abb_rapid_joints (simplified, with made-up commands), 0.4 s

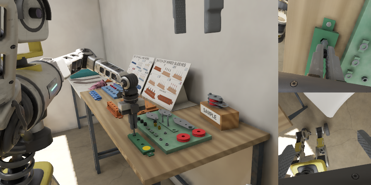R joints -22 147 49 78 -41 107 -148, 398 -243 1310, 0 0 -100, 0 -100 0, 110. L joints 105 71 -124 122 -97 71 -24, 348 304 901, 0 1 -100, 97 26 0, 6. Torso joints 434. Base. Camera 244 -584 1308, 15 95 -27, 98 -18 -9
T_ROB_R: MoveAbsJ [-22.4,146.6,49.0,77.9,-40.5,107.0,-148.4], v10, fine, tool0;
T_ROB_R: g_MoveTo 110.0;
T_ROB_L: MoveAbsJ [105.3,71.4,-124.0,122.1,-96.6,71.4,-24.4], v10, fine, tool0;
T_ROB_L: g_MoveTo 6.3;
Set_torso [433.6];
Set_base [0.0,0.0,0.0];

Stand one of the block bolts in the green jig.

T_ROB_R: MoveAbsJ [-22.5,146.7,49.0,77.8,-40.5,107.0,-148.4], v10, fine, tool0;
T_ROB_L: MoveAbsJ [104.1,71.0,-124.3,121.6,-97.5,70.3,-24.6], v20, fine, tool0;
T_ROB_L: g_MoveTo 0.1;
